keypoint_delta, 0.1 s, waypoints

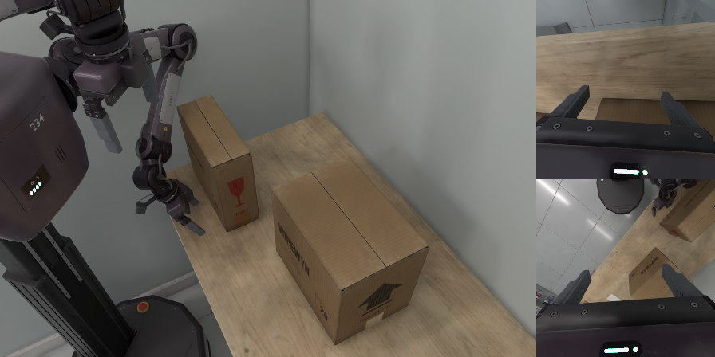R -238 456 541, 0 100 0, 31 0 95, 110. L -269 1049 797, 43 90 4, -26 8 96, 110. Camera 1091, -4 75 66, 100 6 0

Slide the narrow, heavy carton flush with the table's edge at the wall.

R501500499500501501500501501 L491506518494490519513502524
